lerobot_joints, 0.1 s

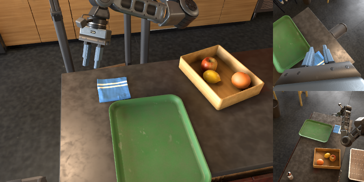R joints -51 57 94 145 -40 -92 131, 682 -169 196, 44 -33 -83, -58 -82 2, 30. Torso joints 478. Camera 1357 -230 750, -65 22 -72, 31 95 0
{"j1.pos": -51.1, "j2.pos": 56.8, "j3.pos": 94.4, "j4.pos": 145.0, "j5.pos": -40.1, "j6.pos": -92.3, "j7.pos": 131.0, "grip.pos": 32, "t1.pos": 477.6}

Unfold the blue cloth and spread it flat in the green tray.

{"j1.pos": -56.3, "j2.pos": 52.7, "j3.pos": 104.5, "j4.pos": 143.5, "j5.pos": -27.7, "j6.pos": -90.2, "j7.pos": 129.3, "grip.pos": 32, "t1.pos": 477.6}
